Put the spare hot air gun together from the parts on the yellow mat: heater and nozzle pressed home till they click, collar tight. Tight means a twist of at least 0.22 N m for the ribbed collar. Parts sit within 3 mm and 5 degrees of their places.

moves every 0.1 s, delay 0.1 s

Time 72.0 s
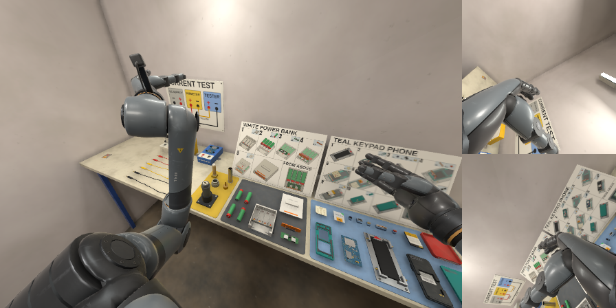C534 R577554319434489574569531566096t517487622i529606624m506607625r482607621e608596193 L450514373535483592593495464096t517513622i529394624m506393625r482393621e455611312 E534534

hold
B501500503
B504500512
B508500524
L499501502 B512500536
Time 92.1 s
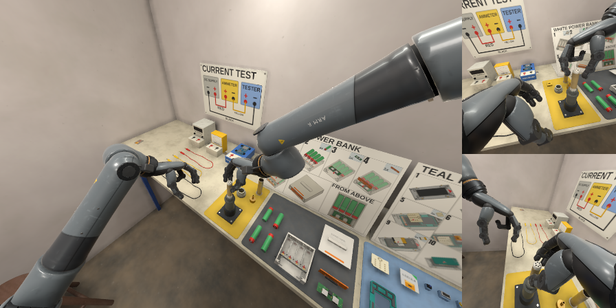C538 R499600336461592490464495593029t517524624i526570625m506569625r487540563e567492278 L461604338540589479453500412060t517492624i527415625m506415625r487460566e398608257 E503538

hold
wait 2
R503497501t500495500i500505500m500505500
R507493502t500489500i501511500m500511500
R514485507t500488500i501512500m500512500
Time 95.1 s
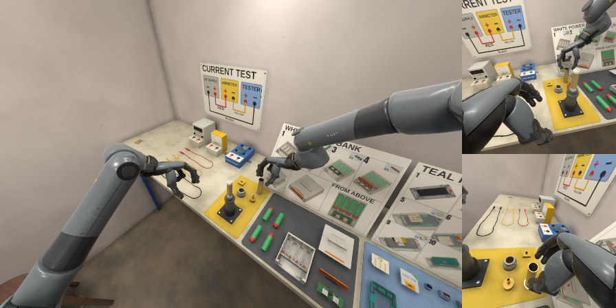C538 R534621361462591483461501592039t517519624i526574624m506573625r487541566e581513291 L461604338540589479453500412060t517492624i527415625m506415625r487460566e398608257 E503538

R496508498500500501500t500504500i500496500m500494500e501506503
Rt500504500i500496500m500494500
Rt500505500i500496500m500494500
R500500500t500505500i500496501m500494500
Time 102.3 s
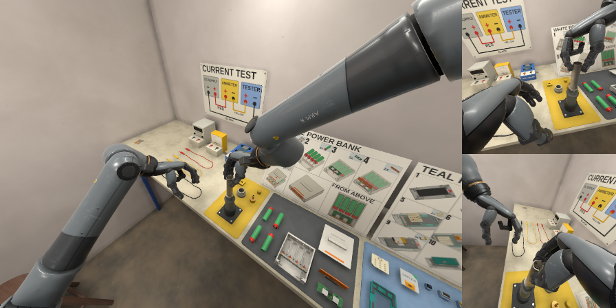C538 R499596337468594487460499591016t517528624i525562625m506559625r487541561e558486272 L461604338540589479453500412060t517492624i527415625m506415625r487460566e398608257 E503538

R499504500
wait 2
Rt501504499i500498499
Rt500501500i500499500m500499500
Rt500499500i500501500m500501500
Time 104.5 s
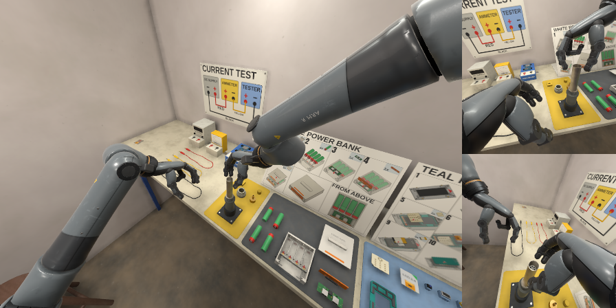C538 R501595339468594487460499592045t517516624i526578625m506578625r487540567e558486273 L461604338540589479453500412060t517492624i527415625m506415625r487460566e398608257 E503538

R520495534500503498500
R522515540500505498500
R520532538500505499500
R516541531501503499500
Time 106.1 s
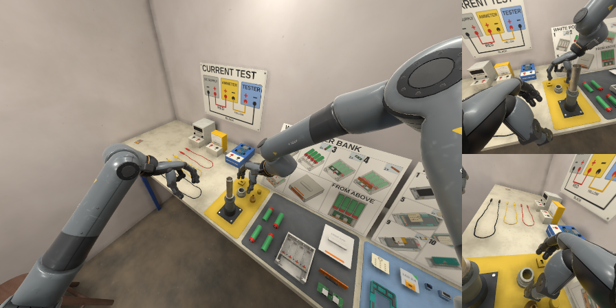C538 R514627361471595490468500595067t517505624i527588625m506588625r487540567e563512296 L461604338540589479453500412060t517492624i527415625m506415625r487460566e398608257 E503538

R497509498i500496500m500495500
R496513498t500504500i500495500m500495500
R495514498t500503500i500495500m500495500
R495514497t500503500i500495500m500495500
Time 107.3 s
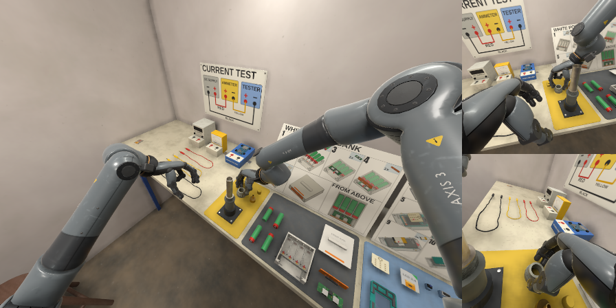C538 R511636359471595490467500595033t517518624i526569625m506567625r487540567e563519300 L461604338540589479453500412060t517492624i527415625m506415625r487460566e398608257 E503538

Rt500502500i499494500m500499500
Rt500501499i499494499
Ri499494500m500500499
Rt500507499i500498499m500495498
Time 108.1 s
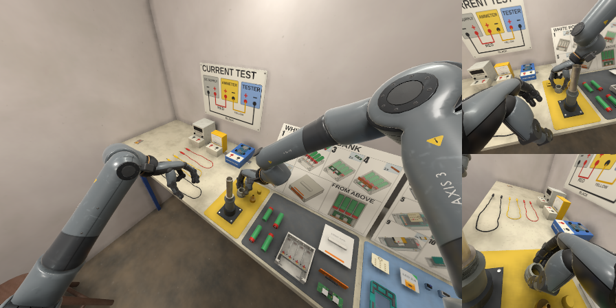C538 R511635359471595490467500595026t517521624i525563625m506564625r487540564e563519300 L461604338540589479453500412060t517492624i527415625m506415625r487460566e398608257 E503538

R500485499t500508498i500496498m500495498r500500497
R500471499t501507499i500496499m500497499r500500497
R500459499i500497499r500500497
R499451500t501506499i500496499r500501498e481462478
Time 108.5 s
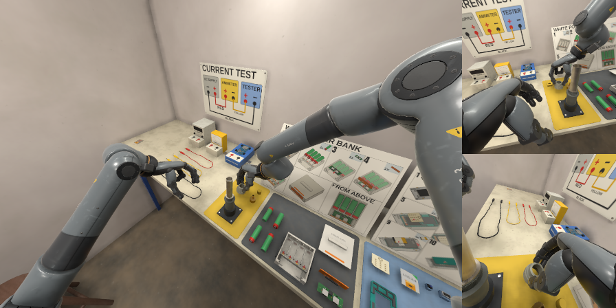C538 R511626359471595490468500595026t517521623i525563625m506563625r487540561e562513297 L461604338540589479453500412060t517492624i527415625m506415625r487460566e398608257 E503538

R499449499e478463474
R499448500r500501500e484466472
R500449499m500498499e492470472
R499449496e498472470
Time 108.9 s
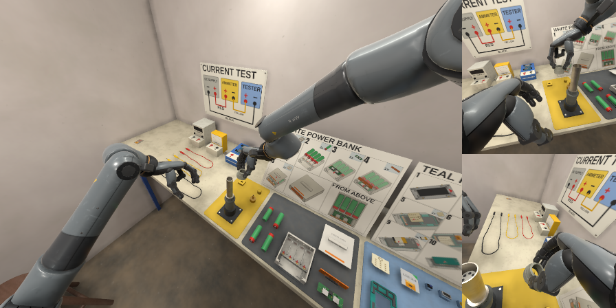C538 R511604359471595490468500595026t517521623i525563625m506563625r487541559e555497286 L461604338540589479453500412060t517492624i527415625m506415625r487460566e398608257 E503538

R497450490r500500501e499474468
R490456478500500499500t501505499e496473463
R485466468501500498500e491475461
R485485464501500498500i500497499r500500501e486482467
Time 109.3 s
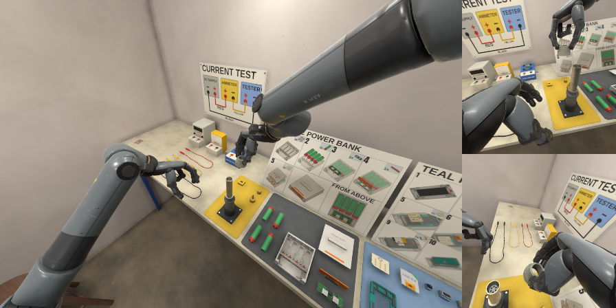C538 R508583352472595491468500595026t517521623i525563625m506563624r487541560e554485271 L461604338540589479453500412060t517492624i527415625m506415625r487460566e398608257 E503538

R487502466500500498500t501505500e483489477
R491510478500499498500
R496510490
R499506497
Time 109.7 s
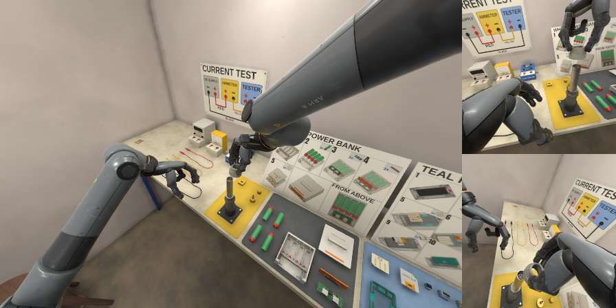C538 R504583341475596492468499595027t517520624i525563625m506563624r487541561e548479261 L461604339540589479453500412060t517492624i527415625m506415625r487460566e398608258 E503538

R500502499499500500500
hold
hold
R497500499501500499500
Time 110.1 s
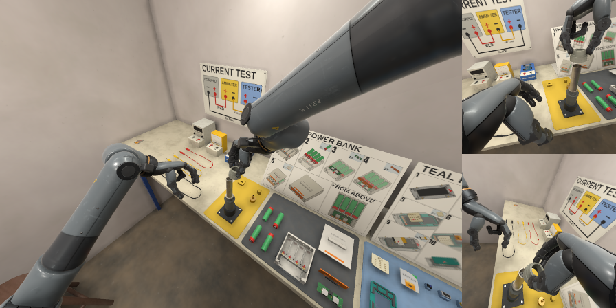C538 R503584340475596491468500595027t517521624i525563625m506563624r487541561e548479261 L461604338540589479453500412060t517492624i527415625m506415625r487460566e398608257 E503538

R495500498
R491500496502499498500
R488500494504499497500
R490500495503500497500
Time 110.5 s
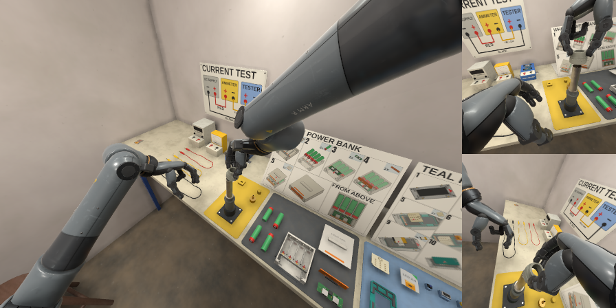C538 R500585339477597493467499594027t517521624i525563625m506563624r487541561e544479259 L461604338540589479453500412060t517492624i527415625m506415625r487460566e398608257 E503538

R494501497502500498500
R497504499
R500508500
R503509501498500504500e513504514
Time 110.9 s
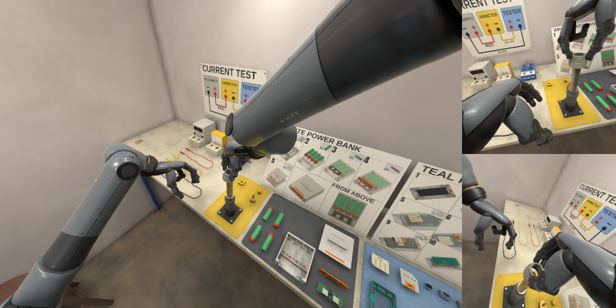C538 R498586338480598496467497594027t517521624i525563625m506563624r487541561e539479258 L461604338540589479453500412060t517492624i527415625m506415625r487460566e398608257 E503538

R504508501497500508500e530505520
R504506501497500509500e534506519
R504504501497500507500
R501502501498500504500
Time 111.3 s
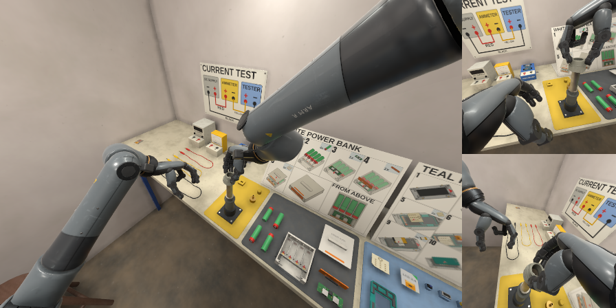C538 R499589338468595492467497594027t517521624i525563625m506563624r487541561e551482266 L461604338540589479453500412060t517492624i527415625m506415625r487460566e397608257 E503538

hold
R498500499
R498500499
hold
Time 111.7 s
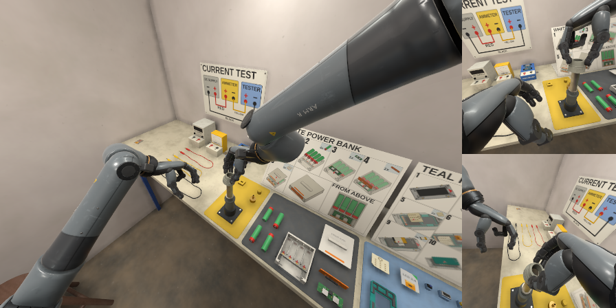C538 R499590338467594491467497594027t517520624i525563625m506563624r487541561e552482267 L461604338540589479453500412060t517492624i527415625m506415625r487460566e398608257 E503538

R499501500
R498501499502500497500
R497501499503500493500
R497502498503500490500
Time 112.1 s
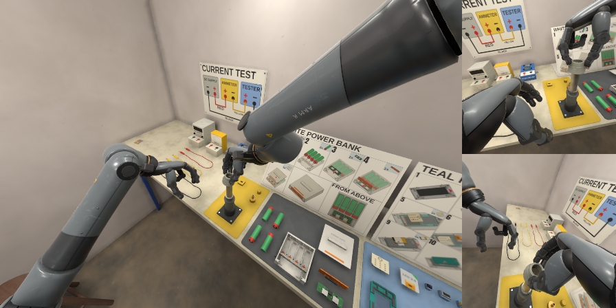C538 R498590338472596493467497594027t517520624i525563625m506563624r487541561e547481265 L461604338540589479453500412060t517492624i527415625m506415625r487460566e397608257 E503538

R497502499503500490500
R498501500502500494500
R500501500501500498500
hold
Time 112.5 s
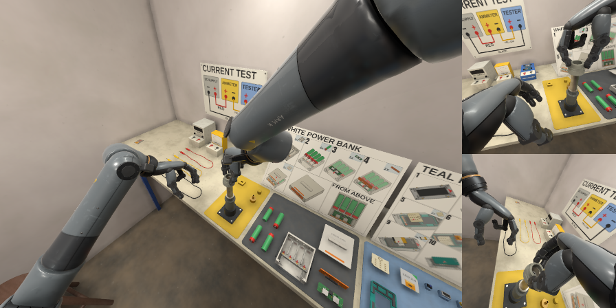C538 R498591338482598496467497594027t517520624i525563625m506563624r487541561e537481261 L461604338540589479453500412060t517492624i527415625m506415625r487460566e398608257 E503538

hold
hold
hold
R500504500
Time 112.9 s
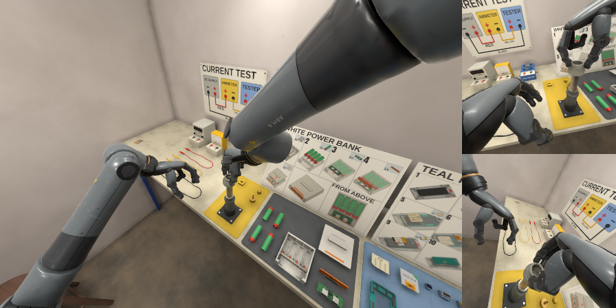C538 R498591338482598496467497594027t517520624i525563625m506563624r487541561e537481261 L461604338540589479453500412060t517492624i527415625m506415625r487460566e398608257 E503538

R500510500
R500519500500500499500
R500526500
R500529500501500499500
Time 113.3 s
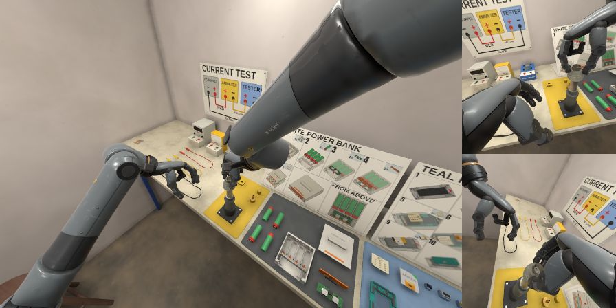C538 R498597338483598496467498594027t517520624i525563625m506563624r487541561e537483264 L461604338540589479453500412060t517492624i527415625m506415625r487460566e398608257 E503538

R500528500
R500522500500500499500t499506499
R500513500e505508512
R500505500e506504507
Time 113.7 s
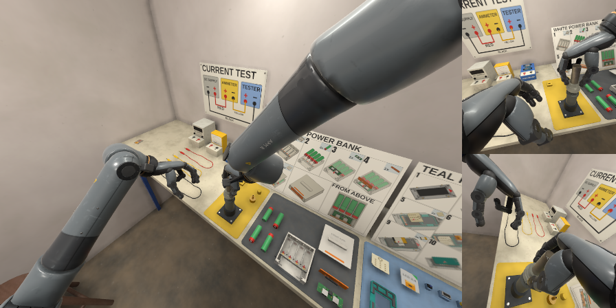C538 R498608337484599497466498594026t517521624i525563624m506563624r487541561e538488273 L461604338540589479453500412060t517492624i527415625m506415625r487460566e398608257 E503538

R500501500e502501502
hold
hold
Rt501504500i500498500m500498500
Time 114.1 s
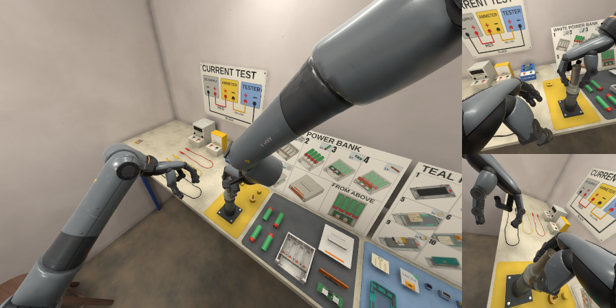C538 R498609338484599497466498594026t516521624i525563624m506563624r487541561e539489275 L461604338540589479453500412060t517492624i527415625m506415625r487460566e398608257 E503538

Rt501501500i500499500m500499500
Rt500499500i500501500m500501500
Rt500499500m500502500
Rt500498500i500502500m500503500
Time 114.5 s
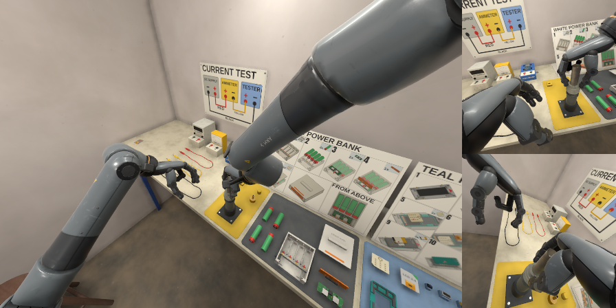C538 R498609338484599497466498594028t516519624i525564625m506564625r487541561e539489275 L461604338540589479453500412060t517492624i527415625m506415625r487460566e398608257 E503538

Rt500498500i500503500m500503500
Rt500495500i501507500m500507500r500500501
Rt500491500i501514500m500513500r500499503
Ri501513500m500513500r500499504
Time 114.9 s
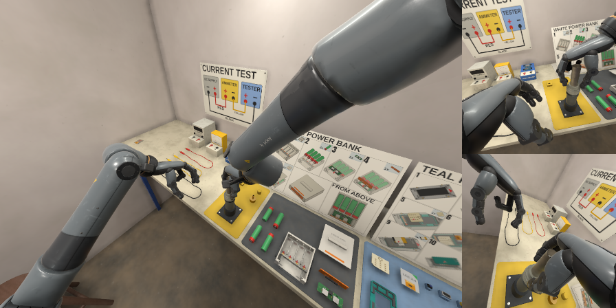C538 R498609338484599497466498594038t516516624i526570625m506570625r487541561e539489275 L461604338540589479453500412060t517492624i527415625m506415625r487460566e398608257 E503538

Rt501497500r500499504
Rt501502500
hold
Rr500500501
hold
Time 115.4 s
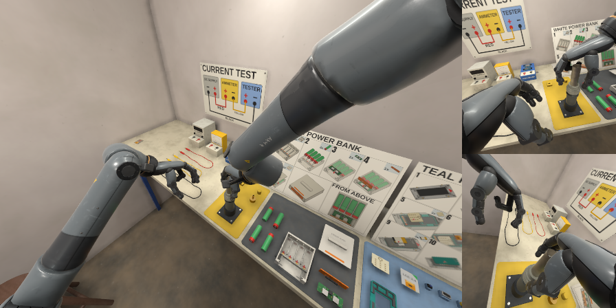C538 R498609338484599497466498594052t517512624i527581625m506581625r487540566e539489275 L461604338540589479453500412060t517492624i527415625m506415625r487460566e398608257 E503538

hold
R501501500499500502500t500501500i500499500m500499500
R502502500498499504500t500504500i500498500m500498500r500500498
R503504500497499508500t500500499i500499500m500499500r500501500
R505505499495499512500t500504500i500498500m500498500r500500499
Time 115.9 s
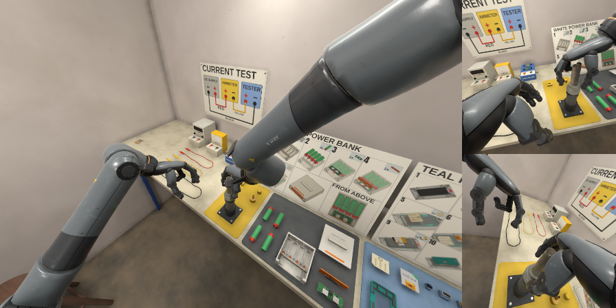C538 R498609337480598495466498594049t517514624i527580625m506580625r487540566e544490277 L461604338540589479453500412060t517492624i527415625m506415625r487460566e398608258 E503538

R506506499494498514500t500501500r500500501
R506507499493498514500t500504500i500498500m500498500r500499500
R506507499494499514500t500499500i500499500m500499500r500500501
R505506499495499513500
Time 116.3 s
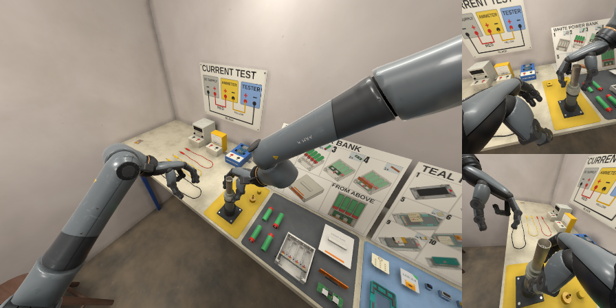C538 R499612336460591485464500593045t517517624i526578625m506578625r487540566e566499285 L461604338540589479453500412060t517492624i527415625m506415625r487460566e397608257 E503538

R506505498496499509500
R508503498497500506500
R512501501
R514500506e504501498
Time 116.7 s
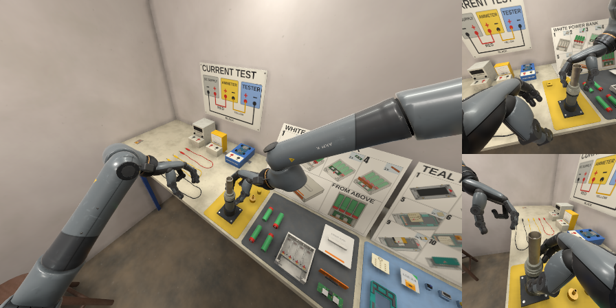C538 R502613336449584480463500593047t517515624i527580625m506578625r487540567e582508287 L461604338540589479453500412060t517492624i527415625m506415625r487460566e398608257 E503538

R505500518
R492499526
R485500510
R482500492
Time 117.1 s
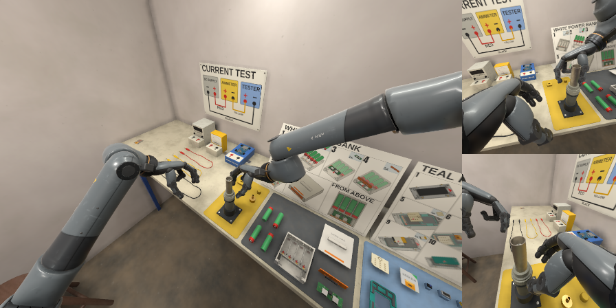C538 R502614343450584480463500593047t517515624i526578625m506578625r487540567e578509289 L461604338540589479453500412060t517492624i527415625m506415625r487460566e397608257 E503538

R481499486t502502500
R481501488t505506500
R491501483t505508500
R505501476500500500500t505510500
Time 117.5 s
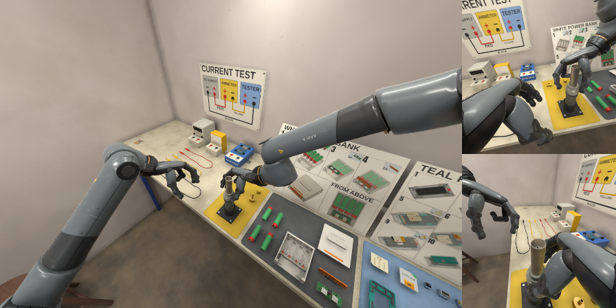C538 R496614338450584480463500593051t515511623i526578625m506578625r487540567e576509291 L461603339540589479453500412060t517492624i527415625m506415625r487460566e397608258 E503538

R516500486t501504500
R520499500t499500500
R523501505t498498500
R521501508t499498500m500494498 L501500500
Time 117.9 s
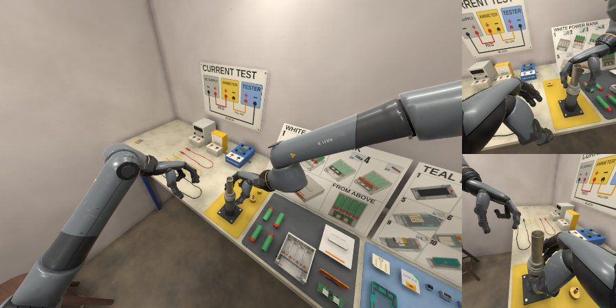C538 R504613335449584480463500593048t517517623i527583625m506579625r487540567e584509286 L461604338540589479453500412060t517492624i527415625m506415625r487460566e398608257 E503538

R507501520i499493499m500498499
R489500529i499494499m500501500
R480500514i500499500m500501501
R480500494i500501500
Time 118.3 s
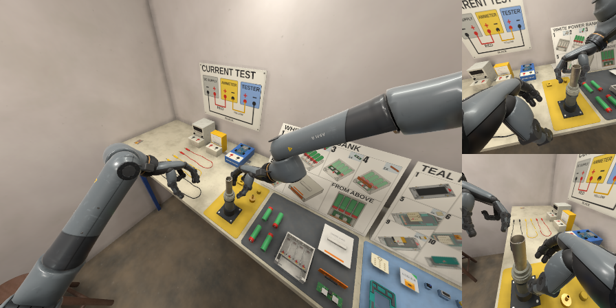C538 R502614343450584479463500593045t517516623i526576624m506578624r487540567e578509289 L461604339540589479453500412060t517492624i527415625m506415625r487460566e397608258 E503538

R481499487 L499499498
R481500487t505505501
R492501482t505508501
R505501476t505509500
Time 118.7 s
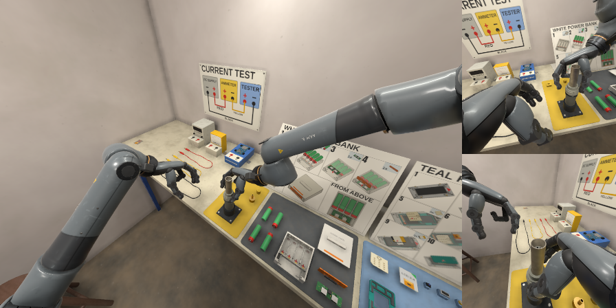C538 R496613338450584479462500593050t515511624i526577624m506578625r487540567e575509291 L461603338540589479453500412060t517492624i527415625m506415625r487460566e397608258 E503538

R515500486t501504500
R520500500t499500499
R523501506t499498500i500498500 L502499500
R522501509m500493498
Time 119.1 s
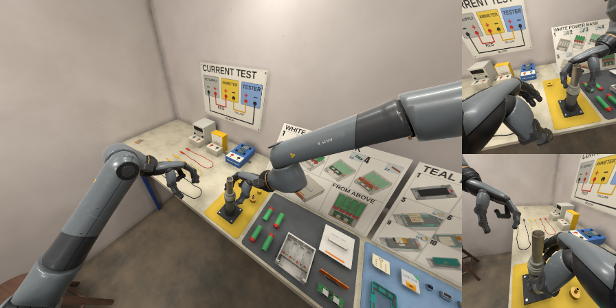C538 R502614334449584480463500593049t517517623i527583624m506581625r487540567e583509287 L461604338540589479453500412060t517492624i527415625m506415625r487460566e398608257 E503538

R507501520i499493500m500498499
R489500529
R481500514i500499500m500501500
R480500494i500501500 L498501500
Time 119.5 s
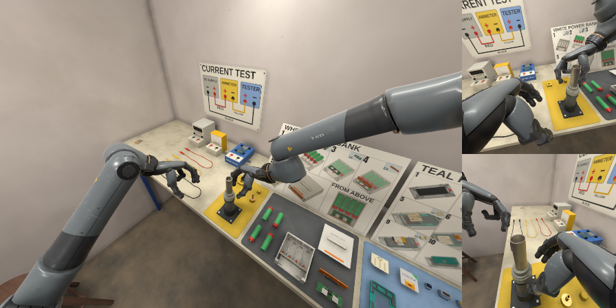C538 R502614343450584479463500593046t517515624i526577624m506577624r487540567e578509289 L461603339540589479453500412060t517492624i527415625m506415625r487460566e397608258 E503538

R481499487
R481500488t504506500
R492501482t505508500
R506501476t504510500
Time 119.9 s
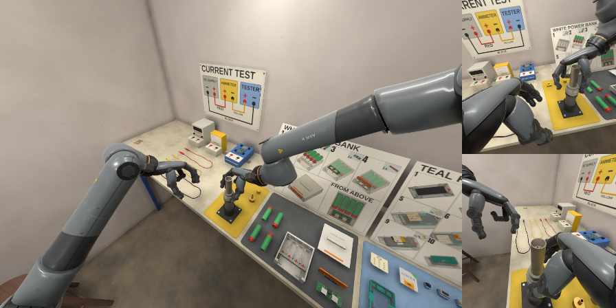C538 R496614338450584479462500593051t515511623i526578624m506578624r487540567e575509291 L461603339540589479453500412060t517492624i527415625m506415625r487460566e397608258 E503538

R516500486t501504500 L500500500
R520500500t499500500m500498500
R523501506t499498500m500493499 L501499499
R521501508i499494500m500494499
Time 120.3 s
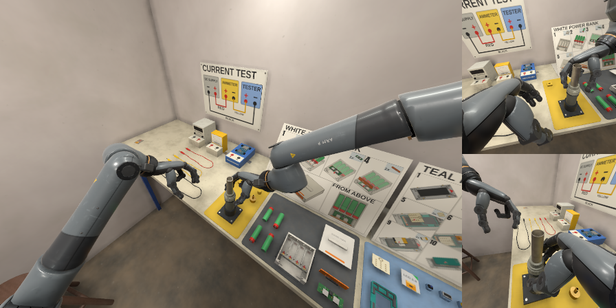C538 R504614335449584480463500593048t517517623i527583625m506579624r487540567e584509286 L461604338540589479453500412060t517492624i527415625m506415625r487460566e398608257 E503538

R506501520i499493500m500498500 L501499500
R489500529i499494500m500501500
R481500514i500499500
R480500494i500501500 L498501500
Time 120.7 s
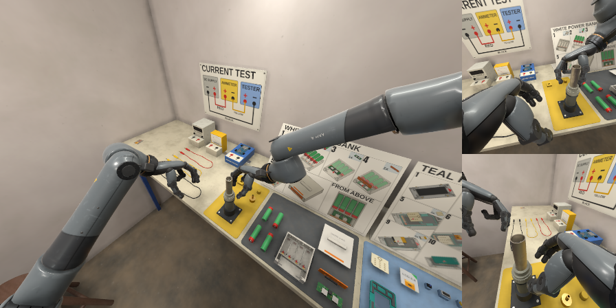C538 R502614343450584479463500593045t517516623i526576625m506578624r487540567e578509289 L461603338540589479453500412060t517492624i527415625m506415625r487460566e397608258 E503538

R481499487
R481500488t504505501
R492501483t505508500
R506501476t505509500
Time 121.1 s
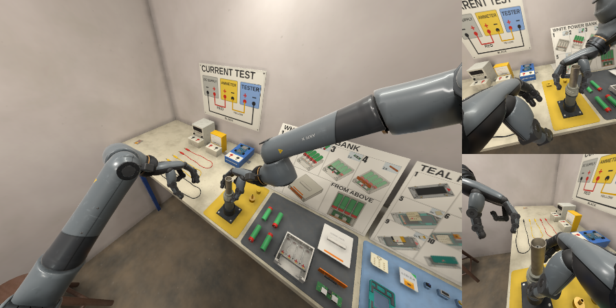C538 R496614338450584479462500593051t515511624i526577625m506578624r487540567e575509291 L461603339540589479453500412060t517492624i527415625m506415625r487460566e397608258 E503538

R516500486t502504500 L500500500
R520500500t499500500
R522501506m500493499
R521501508t499498500m500493500 L501500500
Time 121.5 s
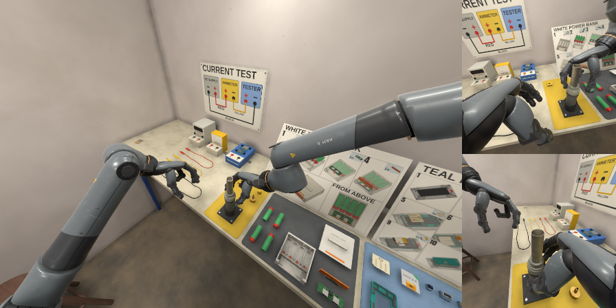C538 R502614334449584480463500593049t518517624i527584625m506581625r487540567e583510287 L461604338540589479453500412060t517492624i527415625m506415625r487460566e398608257 E503538

R507501520i499492499m500498500
R490500529t500499500m500501500
R481500514i500499500
R480500494i500502500
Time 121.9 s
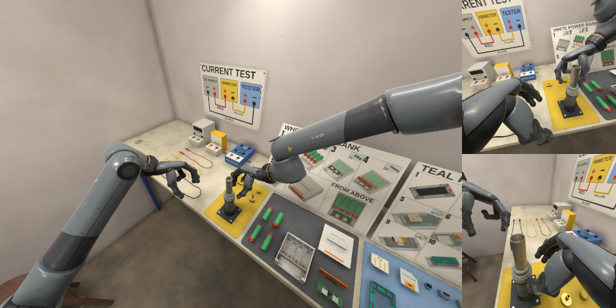C538 R503614343450584479463500593045t517515624i526576624m506578624r487540567e578509289 L461603338540589479453500412060t517492624i527415625m506415625r487460566e397608257 E503538

R480499487 L499499499
R481500488t504505500i500501500
R492501483t505508500
R506501476t504509500
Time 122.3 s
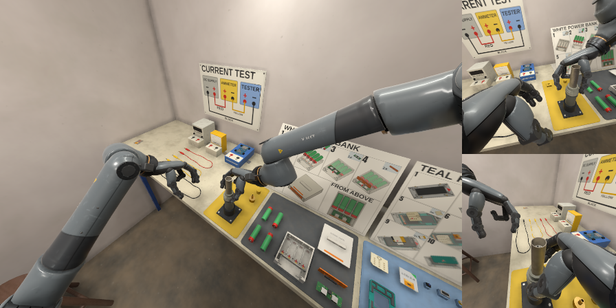C538 R496614338450584479462500593051t515511623i526578624m506578624r487540567e575509291 L461603339540589479453500412060t517492624i527415625m506415625r487460566e397608258 E503538

R516500486
R520500500t499500500
R523501506m500493499
R523501506m500493499 L501500500
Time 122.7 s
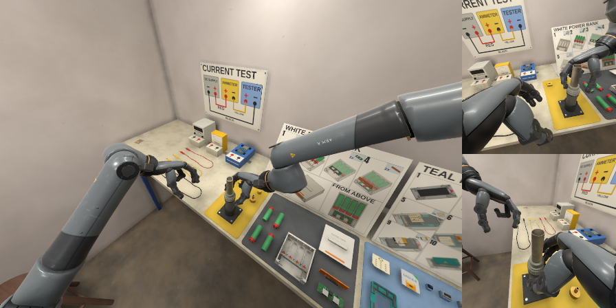C538 R502614334449584480463500593049t517517623i527584625m506581625r487540567e583510287 L461603338540589479453500412060t517492624i527415625m506415625r487460566e398608257 E503538

R515501503i499493500m500498500
Ri499494500
Rt500499500i500498500m500501500
Rm500501500
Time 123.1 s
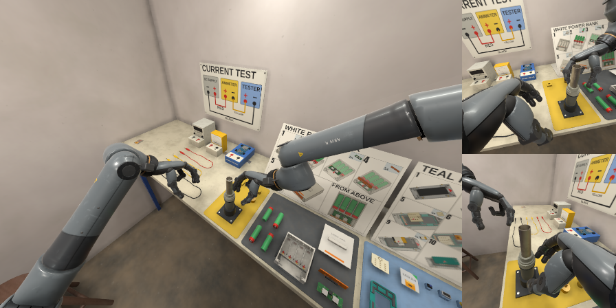C538 R507614336449584480463500593045t517516623i526577625m506577624r487540567e585509286 L461603339540589479453500412060t517492624i527415625m506415625r487460566e397608258 E503538

R499500500 L498500499
L499500499
R495500509i500501500
R485501525
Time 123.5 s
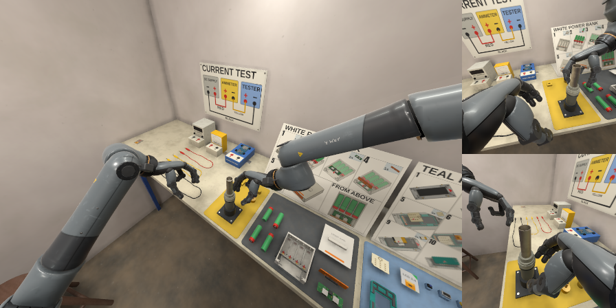C538 R507614336449584480463500593046t517515623i526577624m506578624r487540567e585509286 L461604338540589479453500412060t517492624i527415625m506415625r487460566e397608257 E503538

R480501523
R480501502
R482499489
R480500488t504505501
